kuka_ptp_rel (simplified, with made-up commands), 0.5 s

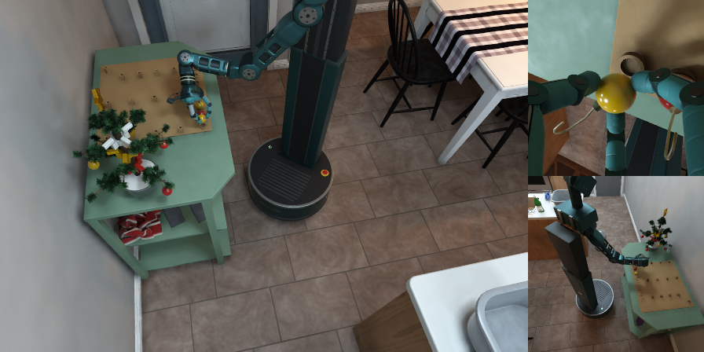R joints 66 30 69 58 -105 112, 363 -315 887, 12 37 -92, -91 -32 -25, 33, tips 0 -25 152, 21 12 152, -22 13 152. Torso joints 720. Base. Camera 1129 412 2048, -47 -25 -85, -50 87 2

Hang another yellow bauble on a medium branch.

PTP_REL {A1 0.03, A2 0.20, A3 3.40, A4 0.89, A5 -1.90, A6 3.19}
GRIP(17.9)
